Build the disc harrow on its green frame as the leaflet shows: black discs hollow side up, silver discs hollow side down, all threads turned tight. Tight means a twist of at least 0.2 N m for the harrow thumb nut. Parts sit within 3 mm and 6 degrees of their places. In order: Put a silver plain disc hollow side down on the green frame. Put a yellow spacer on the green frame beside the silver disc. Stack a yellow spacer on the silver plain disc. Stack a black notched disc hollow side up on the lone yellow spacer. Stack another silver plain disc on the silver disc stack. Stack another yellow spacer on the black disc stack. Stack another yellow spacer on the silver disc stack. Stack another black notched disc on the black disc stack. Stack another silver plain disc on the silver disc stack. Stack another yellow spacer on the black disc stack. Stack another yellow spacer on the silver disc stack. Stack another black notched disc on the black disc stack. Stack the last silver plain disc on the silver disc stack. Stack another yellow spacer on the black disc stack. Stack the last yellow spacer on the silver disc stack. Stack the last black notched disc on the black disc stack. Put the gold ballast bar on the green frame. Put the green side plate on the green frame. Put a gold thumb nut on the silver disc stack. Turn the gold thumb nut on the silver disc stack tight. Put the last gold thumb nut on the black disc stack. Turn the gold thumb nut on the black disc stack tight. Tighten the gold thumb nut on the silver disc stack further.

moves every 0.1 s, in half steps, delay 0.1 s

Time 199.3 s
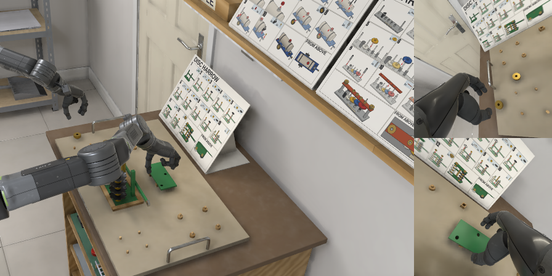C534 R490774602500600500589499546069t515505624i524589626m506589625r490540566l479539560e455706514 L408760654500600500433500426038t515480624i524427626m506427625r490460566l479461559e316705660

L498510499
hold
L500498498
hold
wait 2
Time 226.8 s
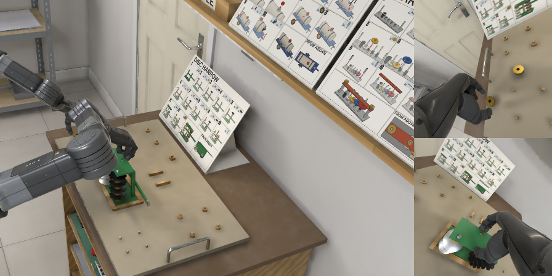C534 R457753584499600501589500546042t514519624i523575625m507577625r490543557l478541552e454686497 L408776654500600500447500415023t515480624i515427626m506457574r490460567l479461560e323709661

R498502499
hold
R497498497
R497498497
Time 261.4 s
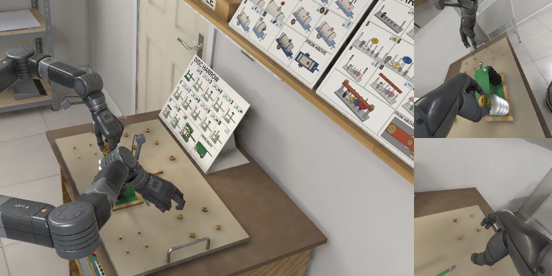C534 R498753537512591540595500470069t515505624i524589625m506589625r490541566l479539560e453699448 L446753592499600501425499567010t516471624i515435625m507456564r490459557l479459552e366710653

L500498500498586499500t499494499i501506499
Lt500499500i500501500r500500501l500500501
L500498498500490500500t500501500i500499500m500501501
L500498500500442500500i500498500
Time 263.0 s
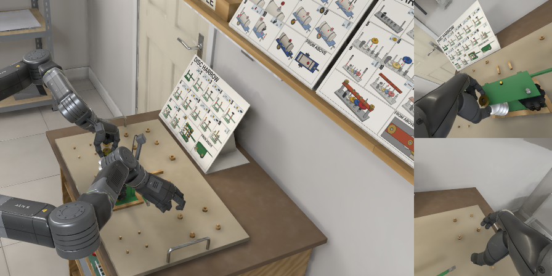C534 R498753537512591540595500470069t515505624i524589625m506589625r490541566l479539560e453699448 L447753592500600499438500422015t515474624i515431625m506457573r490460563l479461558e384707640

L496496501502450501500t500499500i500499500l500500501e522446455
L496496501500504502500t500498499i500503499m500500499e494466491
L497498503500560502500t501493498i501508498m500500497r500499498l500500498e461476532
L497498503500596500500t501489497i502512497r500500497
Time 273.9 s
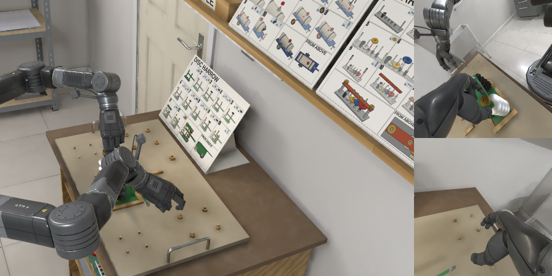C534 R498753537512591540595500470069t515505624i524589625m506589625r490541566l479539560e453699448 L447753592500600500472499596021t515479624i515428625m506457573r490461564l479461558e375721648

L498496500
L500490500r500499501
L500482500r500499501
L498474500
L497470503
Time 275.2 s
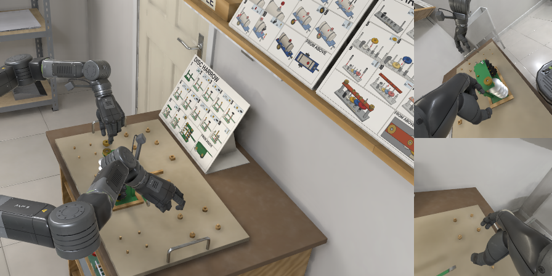C534 R498753537512591540595501470069t515505624i524589625m506589625r490541566l479539560e453699448 L444751609500600500443500582023t515479624i515427625m506457574r490460566l479461559e362719656

L489520546500464500500
L490520544500466500500
L490520544500466500500
L490520544500464500500
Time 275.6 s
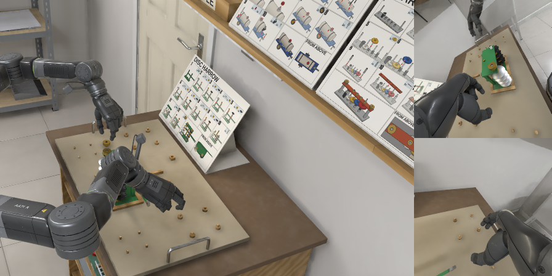C534 R498753537512591540595500470069t515505624i524589625m506589625r490541566l479539560e453699448 L442755619500600500423500564023t515479624i515427625m506457574r490460566l479461559e353721659

L490522544500464500500
L490524544502464500500
L491526546502464500500e468498506
L491526546500466500500
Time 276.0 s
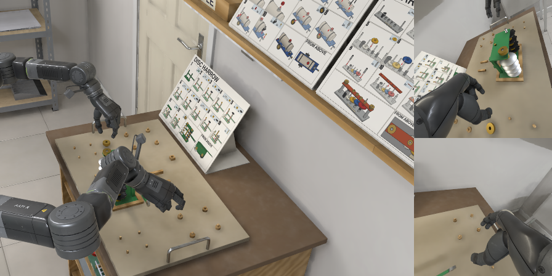C534 R498753537512591540595500470069t515505624i524589625m506589625r490541566l479539560e453699448 L441761629500600500409500540023t515479624i515427625m506457574r490460566l479461559e345722661

L490528544500468500500
L490532542500470500500
L491532537502474500500
L492532533502478500500
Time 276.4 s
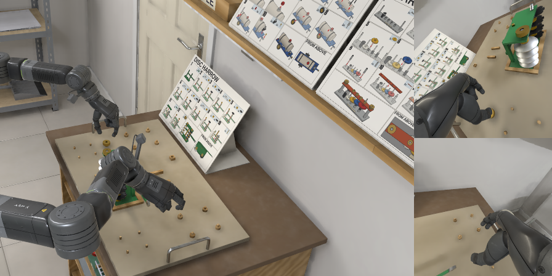C534 R498753537512591540595500470069t515505624i524589625m506589625r490541566l479539560e453699448 L439767639500600499401500517023t515479624i515427625m506457574r490460566l479461559e339723661

L496530524500484498500
L496528516500490500500
L498522507
L498514500
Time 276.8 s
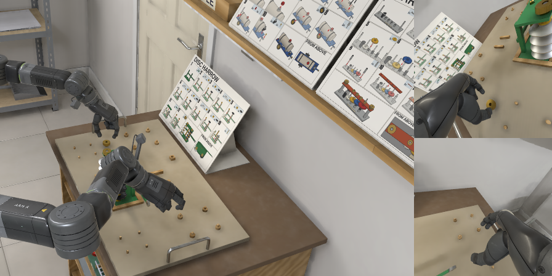C534 R498753537512591540595500470069t515505624i524589625m506589625r490541566l479539560e453699448 L438774645500600499400500505023t515479624i515427625m506457574r490460566l479461559e337725662

L500506498
L500502498
hold
L498498499
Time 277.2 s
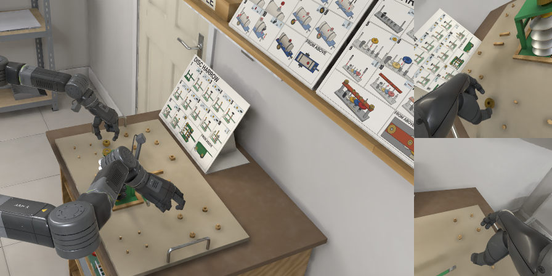C534 R498753537512591540595500470069t515505624i524589625m506589625r490541566l479539560e453699448 L438777645500600500400500504023t515479624i515427625m506457574r490460566l479461559e337726661

hold
hold
hold
hold
hold
L500496498
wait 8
L496504501
L494512501
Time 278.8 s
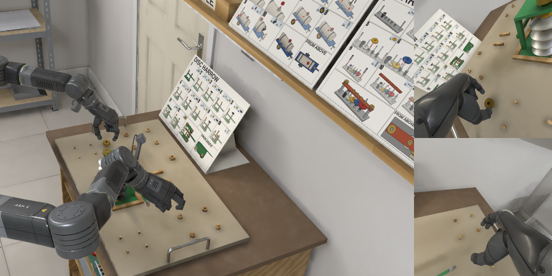C534 R498753537512591540595500470069t515505624i524589625m506589625r490541566l479539560e453699448 L438777645500600500400500504023t515479624i515427625m506457574r490460566l479461559e337726661

L494518501
L494520501
L496516501
L498510499
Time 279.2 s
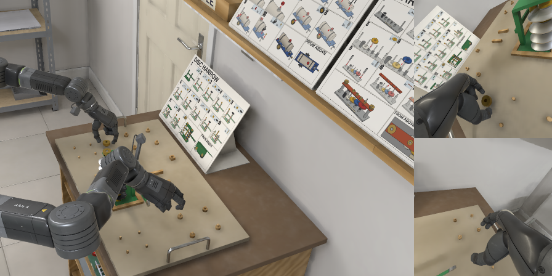C534 R498753537512591540595500470069t515505624i524589625m506589625r490541566l479539560e453699448 L437781645500600500400500504023t515479624i515427625m506457574r490460566l479461559e336727661

hold
hold
hold
Lt500495500i500504500
hold
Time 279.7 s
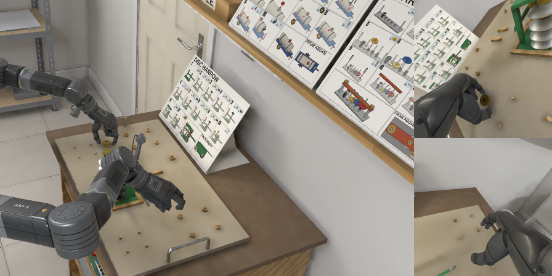C534 R498753537512591540595500470069t515505624i524589625m506589625r490541566l479539560e453699448 L437782645500600500400500504023t515479624i515427625m506457574r490460566l479461559e336728661

Lt500495500
Lt500496500i500504500
Lt500496500
Lt500496500i500504500
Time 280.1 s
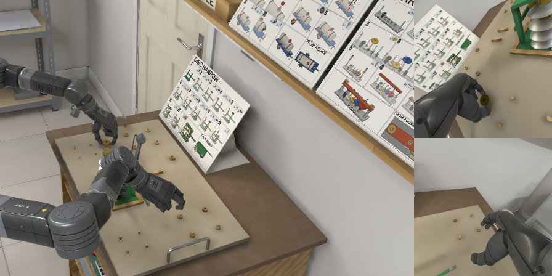C534 R498753537512591540595500470069t515505624i524589625m506589625r490541566l479539560e453699448 L437782645500600500400500504015t515474624i516431625m506457574r490460566l479461559e336728661

Lt500501500i500504500
Lt500498499i500502499
Lt500493498i500506498m500500498r500500498l500499499
Lt501489497i501508498m500500497r500500497l501500497
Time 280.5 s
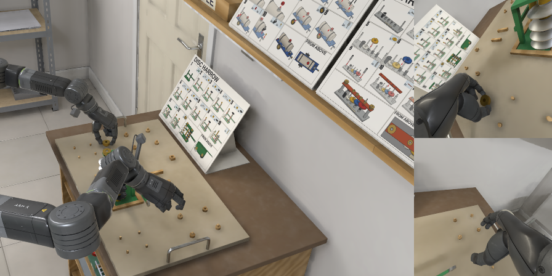C534 R498753537512591540595500470069t515505624i524589625m506589625r490541566l479539560e453699448 L437782645500600500400500504013t515473624i516433625m506457574r490460566l479461559e336728661

Lm500500497l501500497
Lt501491498m500500497r500500497l501500497
Li501509498m500500497r500500497
Lm500500497r500500497l500500498
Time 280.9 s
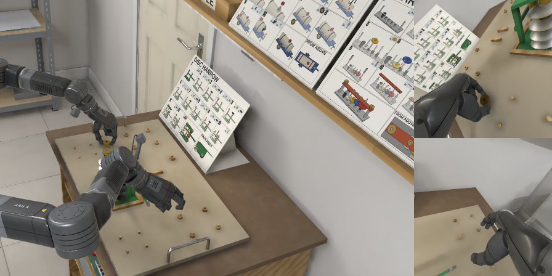C534 R498753537512591540595500470069t515505624i524589625m506589625r490541566l479539560e453699448 L437782645500600500400500504011t515471624i516433625m506457570r490460562l479461556e336728661

Lm500500497r500500497l500500498
R498494499 L500494500
R498486499 L500486500m500500497r500499497l500499498
R501476496500496500500 L501474494500498498500
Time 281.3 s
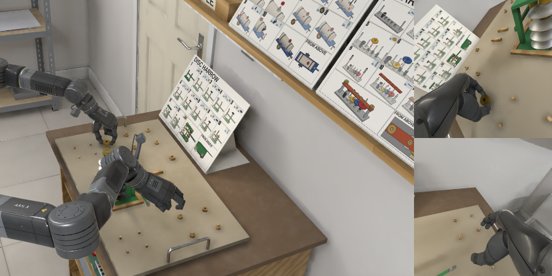C534 R498753537512591540595500470069t515505624i524589625m506589625r490541566l479539560e453699448 L437782645500600500400500504011t515471624i516434625m506456567r491460559l479461554e336728661

R504470491500492500500 L501464487500494498500m500500497e504482501
R508472482500484500500 L505452472500488500500m500499498r499499499l500499499
R515474469502474500500 L513440452500480502500
R520482462502470501500 L519436434500472502500
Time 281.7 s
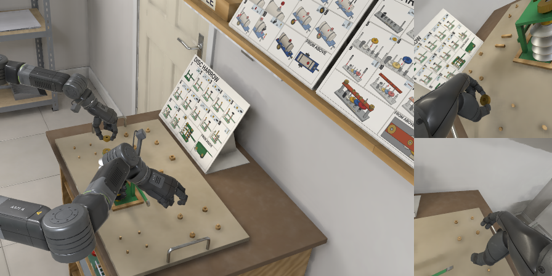C534 R499747535508591541598500479069t515505624i524589625m506589625r490541566l479539560e452698445 L438774641500600499400500498011t515471624i516434625m506456564r490459557l479459552e337725662

R521492462500468500500 L521436427500466500500i501508498m500499499r500499499l500499499
R519500467500470500500 L520440429502464500500
R515506469502474500500 L518444432500464500500
R513510476502480500500 L519448434500464500500
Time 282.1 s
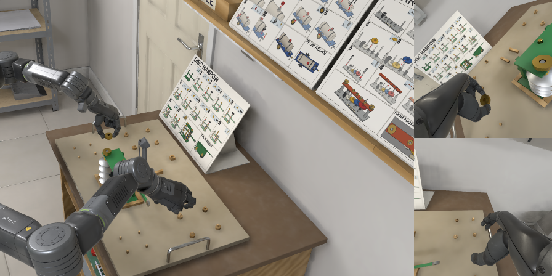C534 R503746528499591542600501499069t515505624i524589625m506589625r490541566l479539560e447702435 L442762628500600500403500476012t515471624i516434625m506455563r490458556l478458551e348720660

R508514482500484498500 L519450434500464500500e578466473
R505514488500490498500 L517454436500464500500
R501514494500494500500 L517456436500464500500
R498510499500496500500 L517458434500464500500
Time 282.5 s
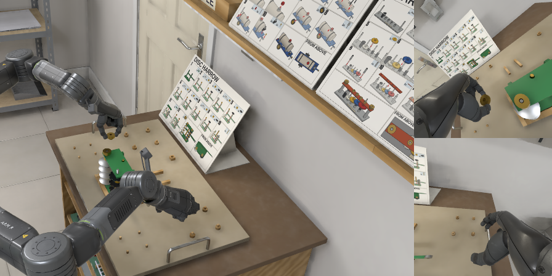C534 R505749524495591542599500511069t515505624i524589625m506589625r490541566l479539560e445705431 L446752614500600500413500451012t515471624i516434625m506455563r490458556l478458551e365714654

L517460434500464500500
L516462432500464500500e575456436
L518462430500464500500e567432428
L519464425500464500500e560420417
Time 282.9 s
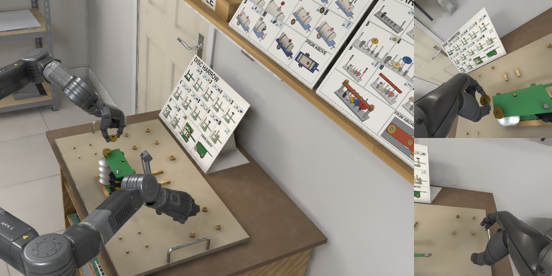C534 R505751523494591542599500513069t515505624i524589625m506589625r490541566l479539560e444706431 L451743597500600500432500427012t515471624i516434625m506455563r490458556l478458551e382706642

Re500502502 L520468421500466502500e553418407
L522476421500468500500e543422401
L522488421500468500500e541446399
L518506430498472500500e542482411
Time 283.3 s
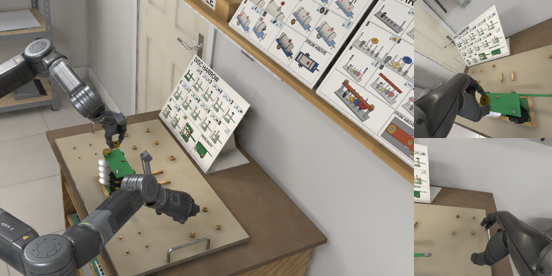C534 R505751523494591542599500513069t515505624i524589625m506589625r490541566l479539560e444706431 L456737580500600500453500412012t515471624i516434625m506455563r490458556l478458551e393689622

L514526447498478500500e538512435
L508538467500486498500e527522460
L502538485500494498500e518524481
L499530496500498498500e509516494
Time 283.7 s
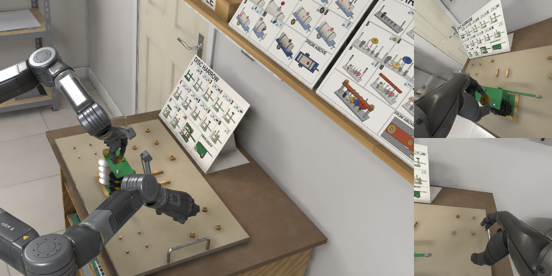C534 R505751523494591542599500513069t515505624i524589625m506589625r490541566l479539560e445706431 L459743569500600500466500406012t515471624i516434625m506455563r490458556l478458551e400689608

L496518501
L496510499500500500500
hold
R498498500 L498500500
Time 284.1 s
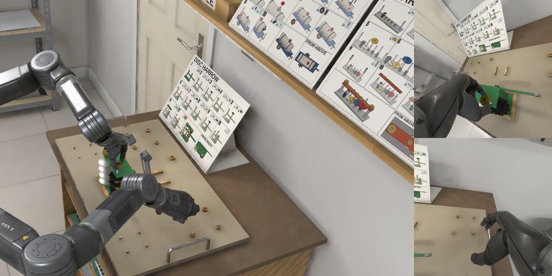C534 R505751523494591542599500513069t515505624i524589625m506589625r490541566l479539560e445706431 L459747569500600500467500406012t515471624i516434625m506455563r490458556l478458551e402691607

hold
hold
L496498501
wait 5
L497498503
hold
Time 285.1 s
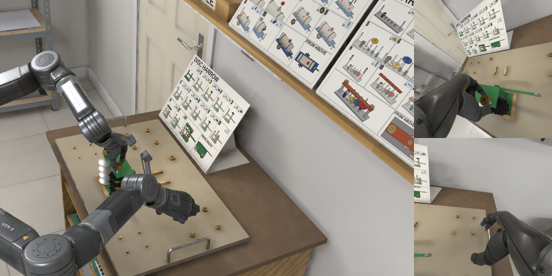C534 R505751523494591542599500513069t515505624i524589625m506589625r490541566l479539560e445706431 L459748569500600500467500406012t515471624i516434625m506455563r490458556l478458551e402692607

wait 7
L496498501
L495502503
L495506503
L496508501
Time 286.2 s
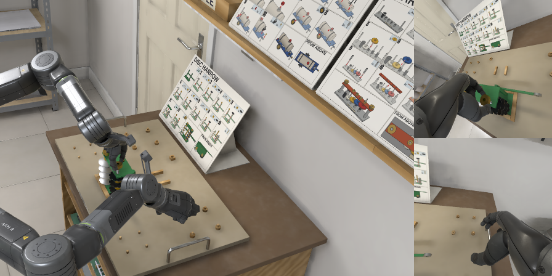C534 R505751523494591542599500513069t515505624i524589625m506589625r490541566l479539560e445706431 L459748570500600500466500406012t515471624i516434625m506455563r490458556l478458551e402692608

L498508500
L498508500
L496506501
L496506501t502492498r500499500
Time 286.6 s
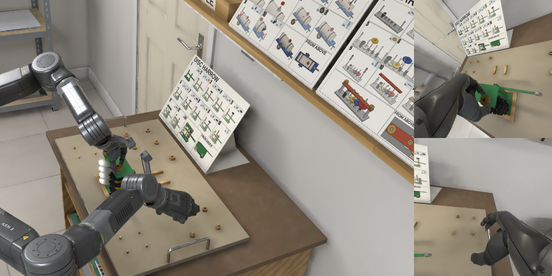C534 R505751523494591542599500513069t515505624i524589625m506589625r490541566l479539560e445706431 L459751570500600500467500406012t515471624i516434625m506455563r490458556l478458551e402693608

L497506503
hold
hold
hold
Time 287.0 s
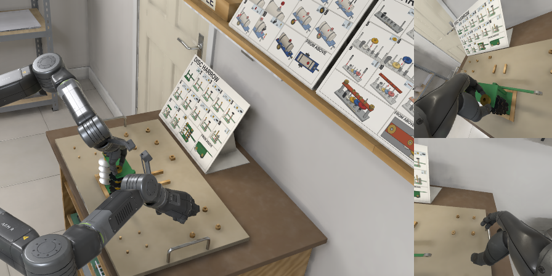C534 R505751523494591542599500513069t515505624i524589625m506589625r490541566l479539560e445706431 L459752570500600500466500406012t516471624i516434625m506455563r490457556l478458551e402694608

L499498502500546500500t501490498i501510498
L499498502500592500500t501489497i501511497e465492568
L497498503500610500500
L497498503500612500500t499488497e449510587
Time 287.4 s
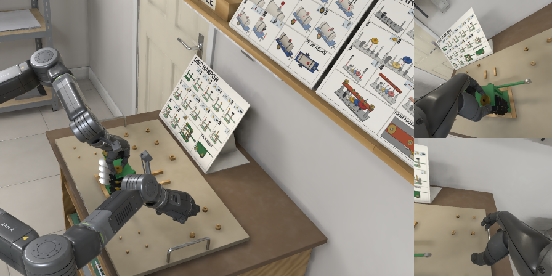C534 R505751523494591542599500513069t515505624i524589625m506589625r490541566l479539560e445706431 L459752570500600500430500429012t518471624i515435625m506455563r490457556l478458551e399693615

L498498500498612500500
L498498500498612499500e449532576
L499498502500602498500e458524556
L499498502500592498500e467522541
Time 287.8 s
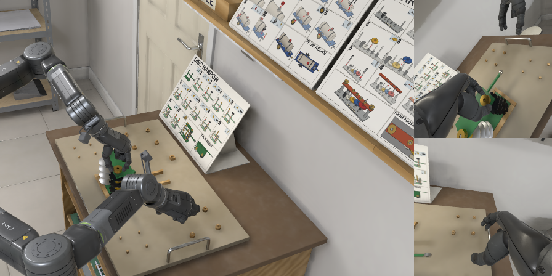C534 R505751524494591542599500513069t515505624i524589625m506589625r490541566l479539560e445706431 L459752570499600500400499503012t518471624i515434625m506455563r490457556l478458551e388697633

L498498500498586499500
L498498500498586499500
L500498502498582499500
L500498502498586500500t498489497e528584489
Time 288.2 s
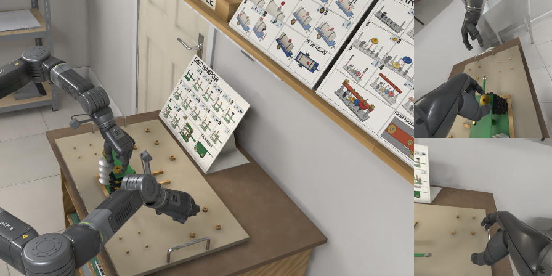C534 R505751523494591542599500513069t515505624i524589625m506589625r490541566l479539560e444706431 L459752570500600501422500562012t517471624i515434625m506455563r490457556l478458551e384704640

L500498500500594500500e544598469
L498498500498580500500
L498498500498542500500
hold
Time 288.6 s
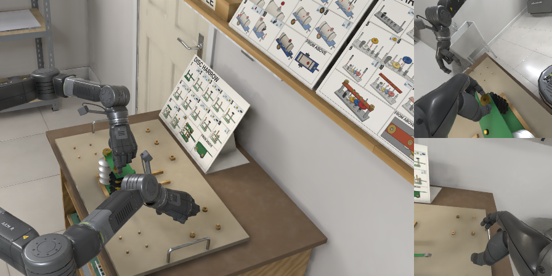C534 R505751523494591542599500513069t515505624i524589625m506589625r490541566l479539560e444706431 L459752570500600500468500595012t517471624i515434625m506455563r490457556l478458551e390719635

hold
Lt497489497
Lt499494498i501506498
L500498498500498500500t500499500i500501500
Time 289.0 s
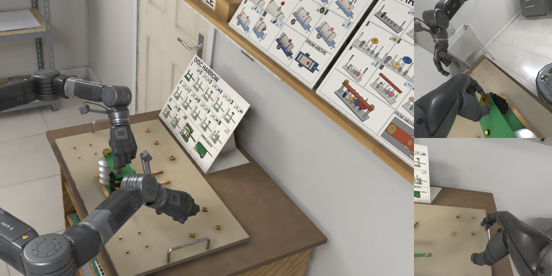C534 R505751523494591542599500513069t515505624i524589625m506589625r490541566l479539560e444706431 L459752570500600500470500596012t516471624i515434625m506455563r490457556l478458551e391720634

L500498498500478500500t501501500i500499500
L498498500500444500500t501501500i500498500
L496498501500418500500t500501500i500497500
L496496499500412498500t500502500i500497500
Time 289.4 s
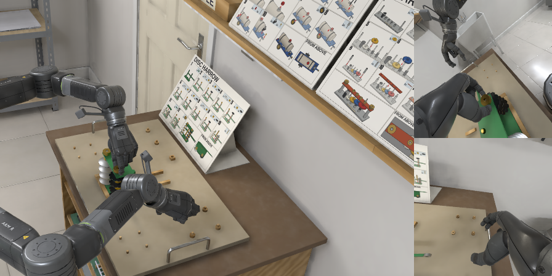C534 R505751524494591542599500513069t515505624i524589625m506589625r490541566l479539560e444706431 L459752570499600500445499584015t517473624i515433625m506455563r490457556l478458551e389719637

L498496499500410498500i500499500
L498498499498410500500e503472495
L498498499498406500500t500502500m500501504r500501502l500501501
L498498500500402500500t499502500i500499500m500501506r500500504l501503503
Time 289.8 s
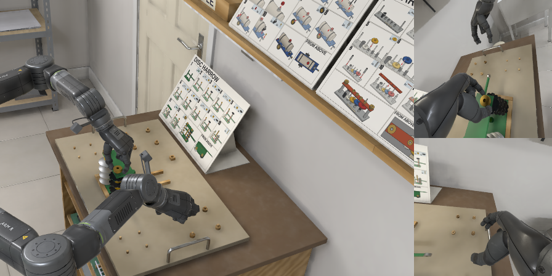C534 R505751523494591542599500513069t515505624i524589625m506589625r490541566l479539560e444706431 L459752570499600500405500531018t517475624i515431625m506455563r490457556l478458551e386711639

L498496500500396500500m500500506r500501503l501502505
L498496500500390500500m500500506r500503504l500501503
L498498500500388500500m500500502r500503504l500500502e558476416
L498498499502388501500t499496500i500502500m500501505r500501506l500500505e554472408
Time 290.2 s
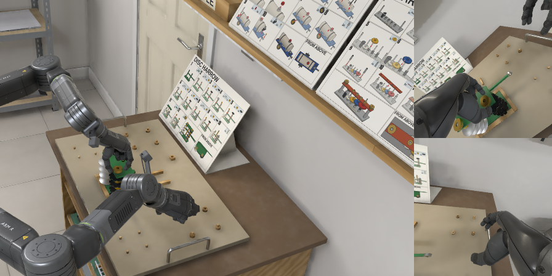C534 R505751523494591542599500513069t515505624i524589625m506589625r490541566l479539560e444706431 L459752570500600499410500455019t516477624i515430625m506456571r490460561l478461555e394706629

L496498499502388501500t499495500i499503500e545450398
L494498501500402502500i500503500e534458411
Re500498502 L496496501500446502500t500497500i500504500
L496498501500498502500t500501500e500484490
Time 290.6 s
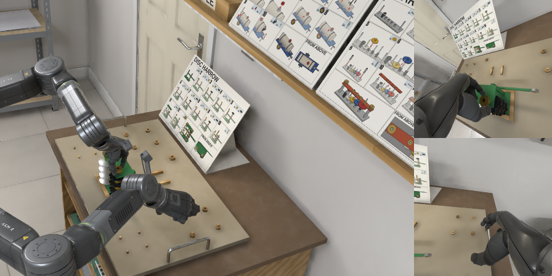C534 R505751523494591542599500513069t515505624i524589625m506589625r490541566l479539560e445706431 L459752569501600500464500407014t515473624i515432625m506457574r490460566l478461560e402698611

L497496503500556500500t500499500i500499500e475468533
L497498503500594500500t500495499i500503499m500500499r500500499l501500499
L496498501500608500500t501490497i501507498m500500497r500500497l501500497
L496498501500614500500t501487497i501510498
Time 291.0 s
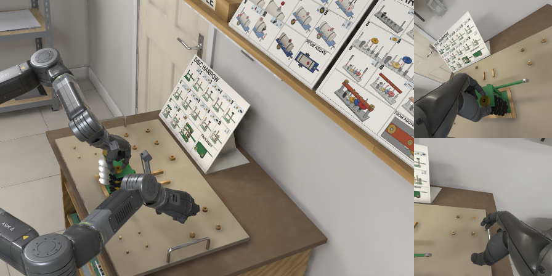C534 R505751524494591542599500513069t515505624i524589625m506589625r490541566l479539560e445706431 L459752570500600500434500425013t515473625i515433625m506457574r490460566l479461560e398694617

L497498503500614500500i501510498m500500497r500500497l500500497
L497498503500610498500t499488497m500500497r500500497l500500498e450538574
L499498502498602499500m500500497r500500497l500500498
L499498502498594499500m500500497r500500497l501499498
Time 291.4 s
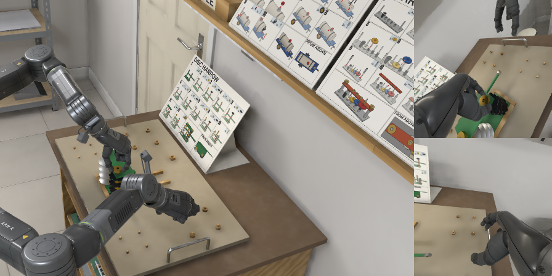C534 R505751523494591542599500513069t515505624i524589625m506589625r490541566l479539560e444706431 L459752569499600500400499498010t517471624i515435625m506457570r490460562l479460556e388700634

L499498504500590498500t498489497m500500497r500500497l501499498
L501498504500588498500
L501498504498588500500t497489497i502510497m500500497r500499498l500500498
L500498502498592500500e530574478
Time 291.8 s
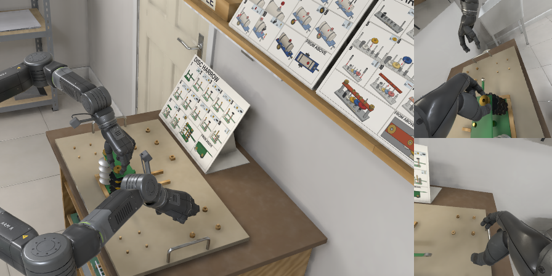C534 R505751523494591542599500513069t515505624i524589625m506589625r490541566l479539560e444706431 L459752569500600501426499567010t517471624i515435625m507457566r491460559l479460553e385709640

L500500502498594499500t497490497i501508497m500500498l500500499e542576461
L500500502498564499500t499496499i500503499m500500501
L500498500498522500500t501500500i499499500r500501501l500500501
L498498500500470500500t501501500i500498501
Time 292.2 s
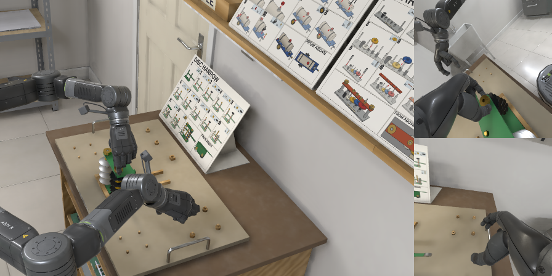C534 R505751524494591542599500513069t515505624i524589625m506589625r490541566l479539560e444705431 L459752570500600500470500595011t517472624i515435624m507457565r491459558l479460552e391721634

L499500502500428500500i500498501
L499498502500410500500t499501500i500498500
L496496499500408498500t499503500i500498500
L495496497500410498500t499502500
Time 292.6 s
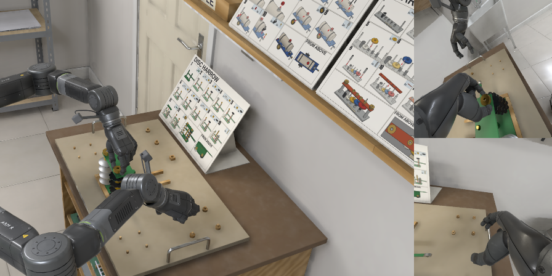C534 R505751524494591542599500513069t515505624i524589625m506589625r490541566l479539560e444705431 L459753570499600501433499574014t518474625i515433625m507457566r491460559l479460553e386717639

L498498499498408500500t499502500m500500501r500500501l501500501e510476489
L500498500498404500500t499501500i500499500m500500505r500500503l500500503
L498498500500396500500t498501500i500499500m500500506r500500504
L498496500500390500500i500499500m500500506l500500503
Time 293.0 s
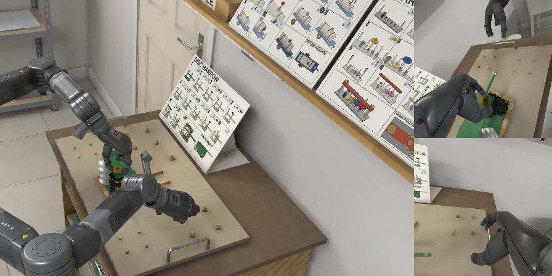C534 R505751523494591542599500513069t515505624i524589625m506589625r490541566l479539560e444706431 L459752570500600500400500506018t517476625i515431625m507457569r491460561l479460555e388711637

L498498499500388500500m500500502e556474425
L498498500500388502500t499498500i500501500m500500503r499500504l500501503e555472414
L496498499502388501500t500494500i500504500l500501503e546446404
L496498501502390501500t500494500e539444400
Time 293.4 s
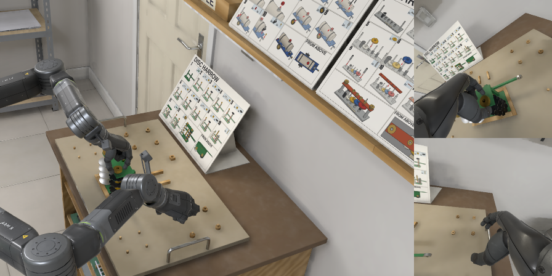C534 R505751523494591542599500513069t515505624i524589625m506589625r490541566l479539560e444705431 L459752570500600499428499430017t515475625i515430625m507457574r490460565l479460558e398705623

L496496501502422501500i500505500
L496498501500470502500t500497499i500502499m500500499e509490471
L497498503500528500500t501493498i501507498m500500498r500499498l500500498e486470512
L497498503500578500500t501488497i501511497m500500497r500500497l501500497e465466552
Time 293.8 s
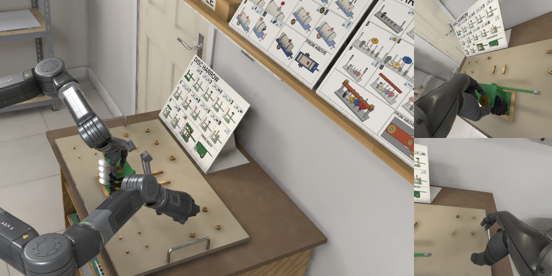C534 R505751523494591542599500513069t515505624i524589625m506589625r490541566l479539560e444705431 L459752569500600500462500408012t515472625i515433625m507457574r490460566l478461560e403698609

L496498501500604500500t501488496m500500497
L496498501500612500500t499487496i501510497m500500497r500500497l501499497
L497498503500614500500m500500497r500500497
L497498503500614500500t498488497m500500497l500500498
